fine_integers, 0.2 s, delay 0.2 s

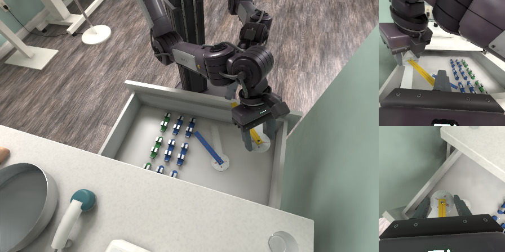R 661 -148 149, 43 -1 -90, -2 -100 0, 60. L 504 -145 172, 57 -76 -30, -80 -60 0, 0. Camera 790 -368 626, -48 14 -87, 45 88 -11
66067,-14831,14919,30568,-272,6997,5974,50403,-14492,17234,19519,-9774,14258,0

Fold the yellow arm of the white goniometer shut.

66102,-14888,14865,30575,-274,6992,4503,52726,-16129,14757,19541,-9769,14266,0
